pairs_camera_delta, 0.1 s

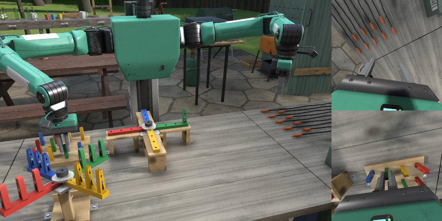R -356 132 888, 1 90 44, -97 11 -20, 11. L 456 -91 1006, 2 89 45, -42 41 -81, 68. Base. Camera 566, -1 -90 -44

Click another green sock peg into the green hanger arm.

R: position x=+2 y=-13 z=-6 rotation rx=+0.0 ry=+0.0 rz=-0.1 grip=-11 | L: position x=+0 y=+0 z=+0 rotation rx=+0.0 ry=+0.0 rz=+0.1 | base forward=+0 left=+0 turn_left=+0.0
